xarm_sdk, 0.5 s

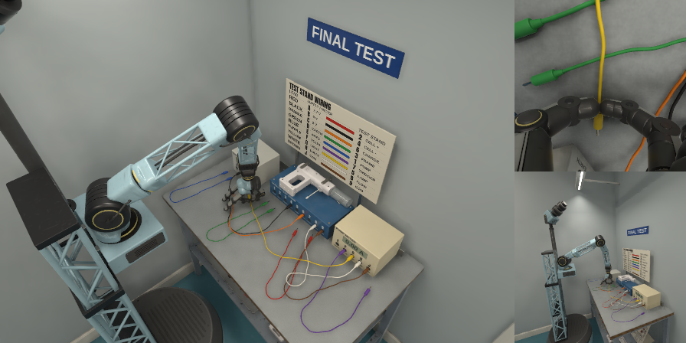R 654 27 7, 2 3 -100, -88 48 0, 0, tips 0 -13 159, 30 124 157, 0 9 161, -30 124 157. Camera -34 -911 1326, 45 56 -69, 76 -65 -4
arm.set_servo_cartesian([653.6, 26.6, 7.5, -179.9, 2.0, -118.7])
arm.set_gripper_position(0)
arm.move_thumb(0.0, -12.7, 158.8)
arm.move_index(30.3, 124.3, 156.7)
arm.move_middle(0.0, 8.7, 160.9)
arm.move_ring(-30.3, 124.4, 156.8)

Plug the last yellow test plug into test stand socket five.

arm.set_servo_cartesian([653.7, 26.7, 12.2, -179.9, 2.0, -118.7])
arm.move_thumb(0.0, -5.2, 153.7)
arm.move_index(30.3, 110.3, 167.4)
arm.move_middle(0.0, -4.3, 152.8)
arm.move_ring(-30.3, 109.9, 168.5)
